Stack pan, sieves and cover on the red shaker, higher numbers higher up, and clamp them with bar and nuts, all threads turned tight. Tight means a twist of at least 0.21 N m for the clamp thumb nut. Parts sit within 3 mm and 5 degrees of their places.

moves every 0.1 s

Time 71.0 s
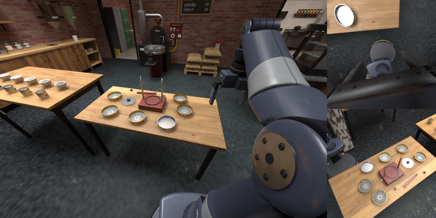C540 R565568340500600500600500498110e541530261

hold
hold
Re500497499
R500501500e499493498
Re499489497
Re499487497
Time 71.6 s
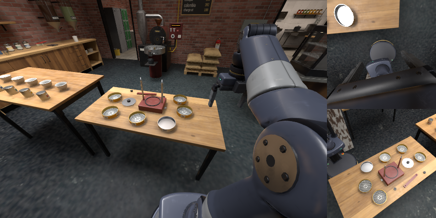C540 R565571340500600500600500498110e541530261

Re499485497
Re499483497
Re499481497
Re499480497
R500500499e499479497
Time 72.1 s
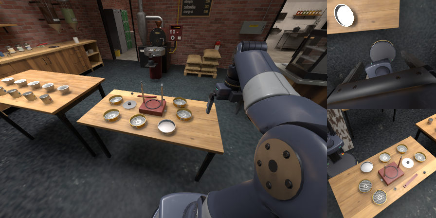C540 R565581340500600500600500498110e541531259

Re499479498
Re500480499
Re500481499
Re500482500
R501499499e500484500
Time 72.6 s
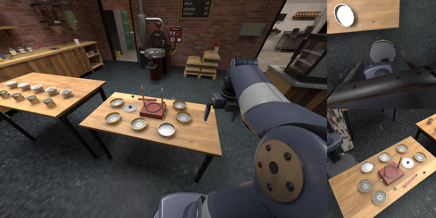C540 R565592340500600500600500498110e541530259

Re500486500
Re500489500
R500499500
Re500496500
hold
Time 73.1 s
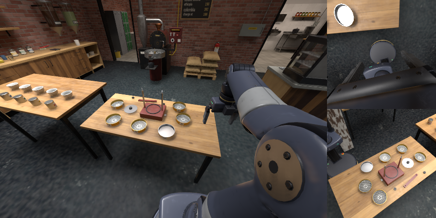C540 R565596340500600500600500498110e541530259

hold
hold
hold
B501501499
B507505497
B516512493
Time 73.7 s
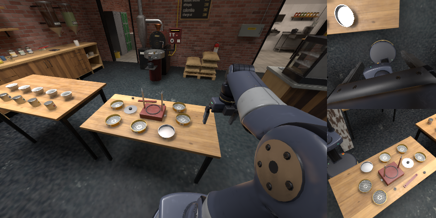C540 R564596340500600501600500498110e541530259

B525519488
B533524485
B540529482
B546534479
B549536477
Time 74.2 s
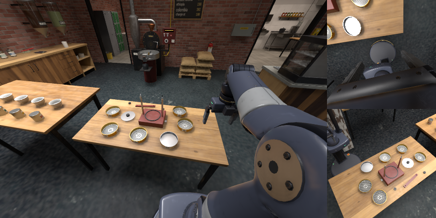C540 R565596340500600500600500498110e542530257

B552538475
B553539475
B552537476
B549535477
B544532479
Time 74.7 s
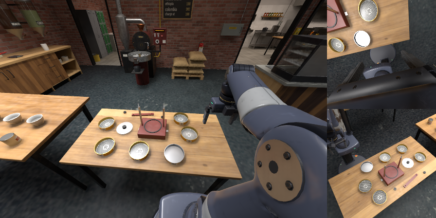C540 R565596340500600500600500498110e543530256

B537528482
B531524485
B523517489
B515511493
hold
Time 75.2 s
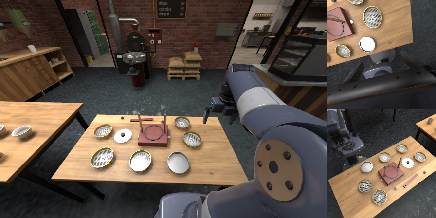C540 R565596340501600500600499498110e541530258

hold
hold
hold
hold
hold
R499501499500500500460
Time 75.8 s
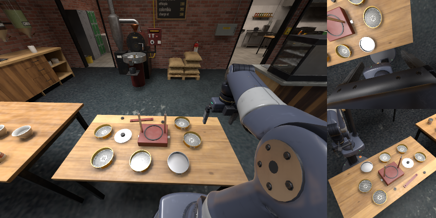C540 R565596340500600500600500498110e541530259

R493510499500499500460
R485521499500497500460
R475535497500496500460
R468545496500495500460
R463551496500494501460
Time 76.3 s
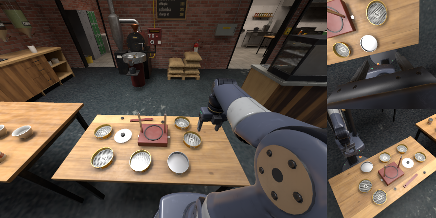C540 R554611339501600500600499504072e540530259

R462553496500494501462
R462554496500494500500
R462554496500495500500
R462555496500495501500
R462556496500495501500
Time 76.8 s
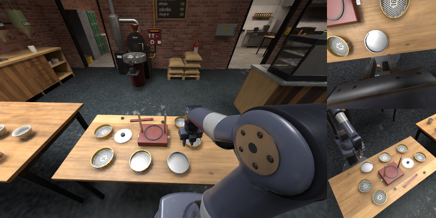C540 R533641337501600499599499514034e539530271

R464556497501495501500
R465557497501495501500
R467559497500496501500
R472557498500498501500
R479551498501498501500
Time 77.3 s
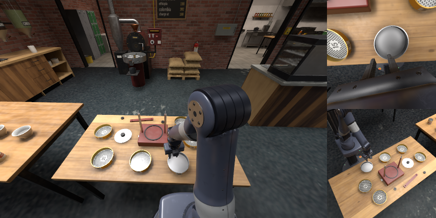C540 R515673335500600499598500522034e527540298

R486542498
R493528499
R499515500500500500500
R501507500
R500502500
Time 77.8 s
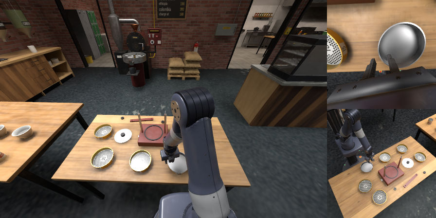C540 R511687335501600500597500523034e520548309

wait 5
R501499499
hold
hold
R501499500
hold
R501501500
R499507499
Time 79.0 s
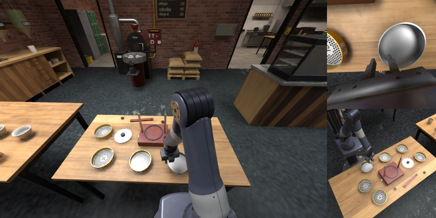C540 R511687335500600500597500523034e520548310

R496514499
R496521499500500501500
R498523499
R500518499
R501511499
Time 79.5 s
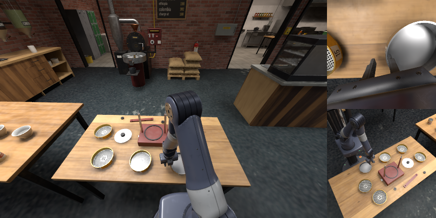C540 R509697335500600500597500523035e516556317

R500505499
hold
hold
R500488500
R499473500
R495457501
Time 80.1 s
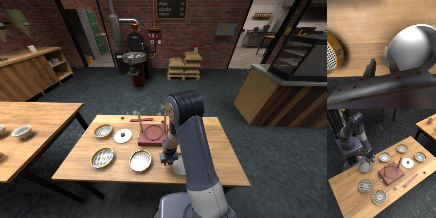C540 R509693335500600500597500523035e517553314

R492447502501499500500
R493446502
R499455500500499500500
R512471496
R524490491
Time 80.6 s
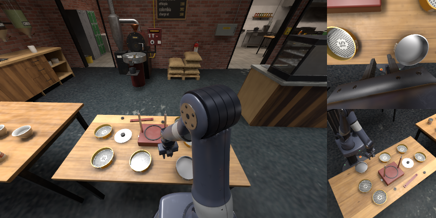C540 R508669335500600501597500525034e525538294

R522512492
R512531496
R502545499500501500500
R497551500
R497543501
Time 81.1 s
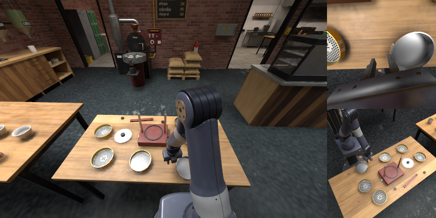C540 R514687333500600500597500523034e522547309

R499532500500500500500
R500520500
R501513499
R501506499
hold
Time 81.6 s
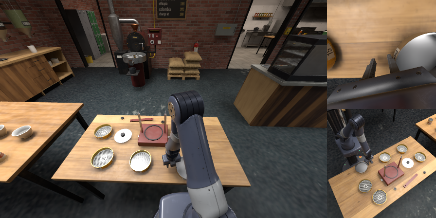C540 R513698333500600500597500523034e518556319

hold
R501488499
R501476499
R504467499500503500500
R509464498500507500500
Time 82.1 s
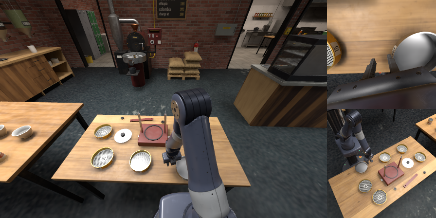C540 R514689333500600500598500522034e521549311

R516474496500512500500
R521491494500516500500
R518512495500514500500
R513527496500510500500
R506530498500505500500
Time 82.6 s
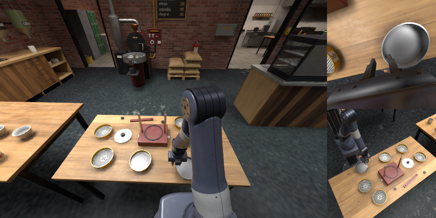C540 R522689331499600500600501499034e527548312

R502526500
R501519500
R501512499500500500500
R500506499
hold
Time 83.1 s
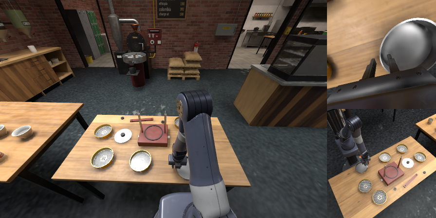C540 R523698331499600500600501498034e525556320

hold
hold
R501499499500500500466
hold
hold
hold
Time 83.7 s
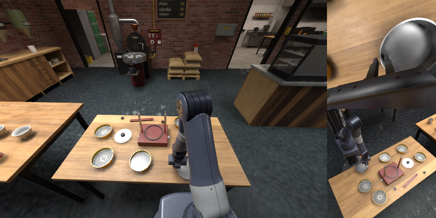C540 R523698331500600500600500498015e525556320

hold
hold
hold
hold
R501493500
R501482500
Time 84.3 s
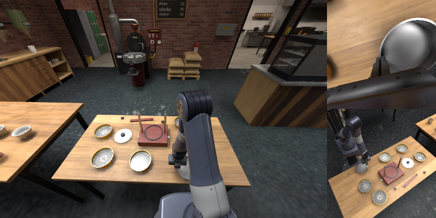C540 R523697331499600500600501498004e525555319

R499470500500497500500
R495461502500492500500
R487458505500484499500
R479462507500474499500
R472467510500467500500
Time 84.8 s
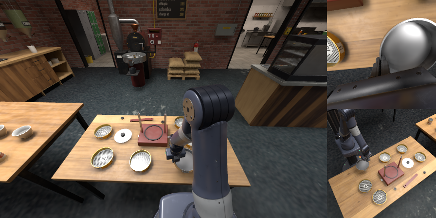C540 R517678333500600500597500522003e527541301

R468473513500463500500
R464480516500461500500
R463487517500461500500
R463494519500461500500
R461498522501460500500
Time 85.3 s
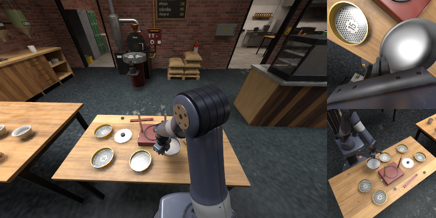C540 R497668342500600500558501582003e520541298

R463503528501462500500
R467506536501466501500
R475508541501474501500
R485508540501484500500
R494507532501492500500
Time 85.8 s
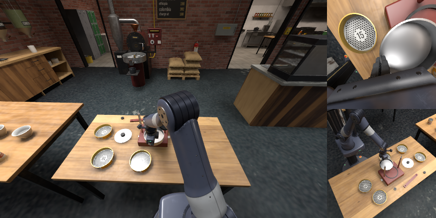C540 R481672361500600499505501600003e510552310

R499504521
R501501511
hold
R501499500501500500500
hold
hold
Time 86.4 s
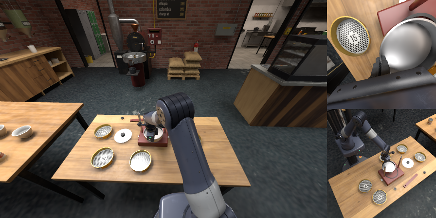C540 R481673367500600500503500600003e510556314

hold
R500500506
R499501514
R499504521
R499506524
R499507520
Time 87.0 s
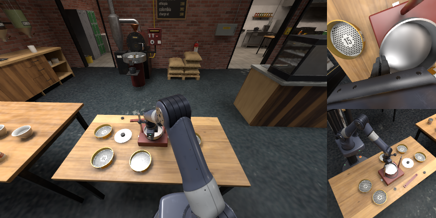C540 R480676375500600499503501600003e509561319

R499506513
R500506506
R501506502
R501507500
R501507499
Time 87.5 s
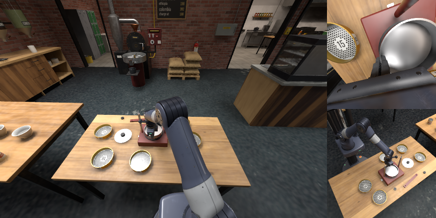C540 R479680379500600500503500600003e508565322

R501506499
R501503499
hold
R500499499
hold
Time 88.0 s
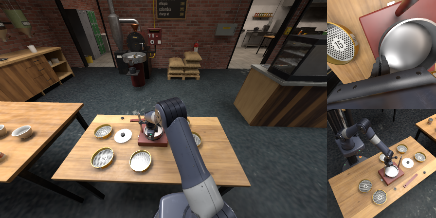C540 R479682379500600500503500600003e507566323

R501499499
hold
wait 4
R501499498500500500531
hold
R501499499
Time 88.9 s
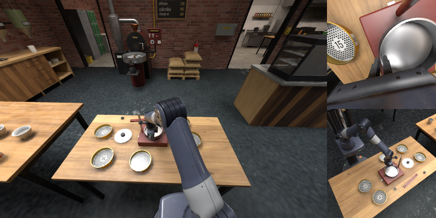C540 R479682379500600500503500600016e507566323

hold
hold
hold
hold
hold
R501488499
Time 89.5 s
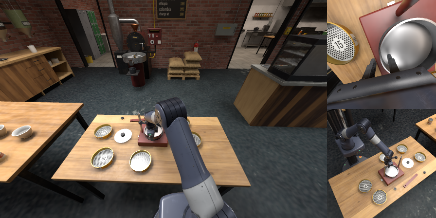C540 R479682379500600500503500600034e507566323

R502475499
R504465497
R508458494
R513450489500499500500
R519443487
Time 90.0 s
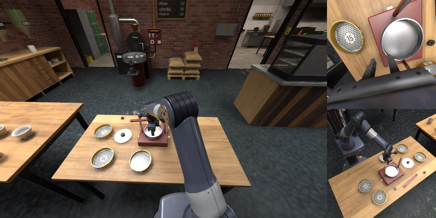C540 R483660376500600500502500600034e512555314

R527443488
R534448493
R544460502
R554472511500501500500
R559487519500503500500
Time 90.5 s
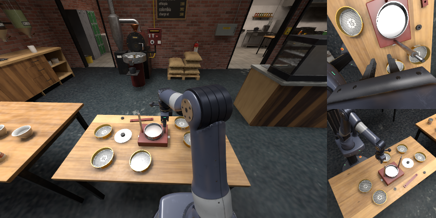C540 R506638377499600501503499600034e526543303

R557500524500504500500
R552514530500505500500
R546525534500506499500
R537536537500506499500
R529542537500507499500
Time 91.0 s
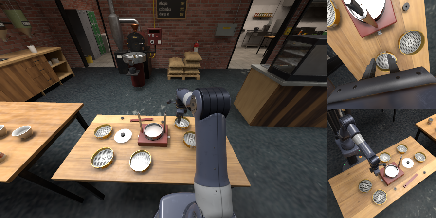C540 R531650395500600500513500599034e535551317

R522547537501507500500
R517550536501507500500
R514551534501507500500
R513552532501506500500
R510545524501505500500
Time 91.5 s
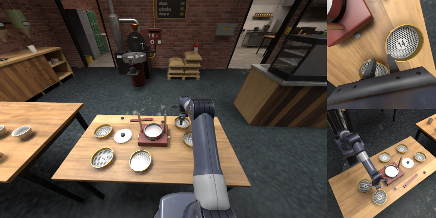C540 R540677413499600500525501597034e539576337

R506535516501504499500
R502524508
R501515503
R500506501
hold
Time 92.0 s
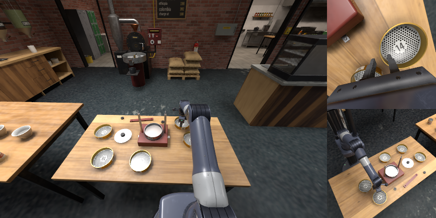C540 R541687417500600500528500596034e540586343

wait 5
R500499499
hold
hold
R500506498
R501514497
R501520496
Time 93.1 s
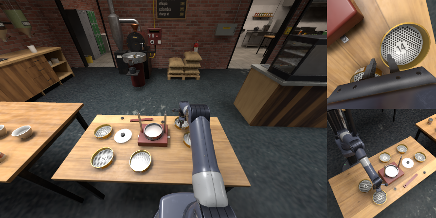C540 R541690416500600500528500596034e540588343

R501521498500500501500
R500516499
R501510499500500500500
R500504499
hold
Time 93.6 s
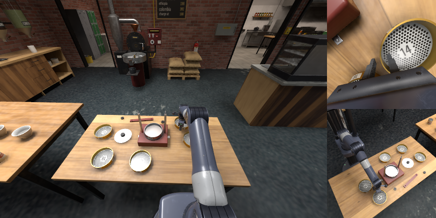C540 R541698416500600500528500596034e540593345

hold
R501499499
R501499499500500500466
hold
hold
hold
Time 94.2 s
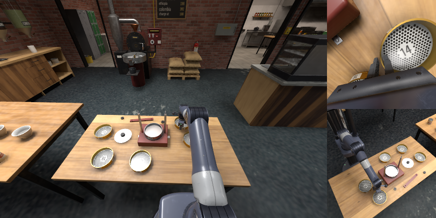C540 R541698416500600500528500596012e540593345

hold
hold
R500497499
R500488499
R500476498
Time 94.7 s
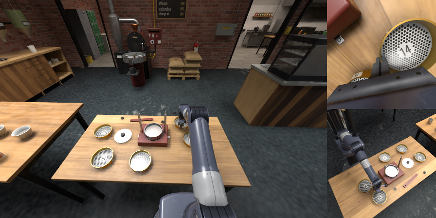C540 R541695415500600500528500596003e540591344

R499465492500501500500
R498458484501502500500
R494459472501502500500
R490463460500502500500
R485469451500502500500
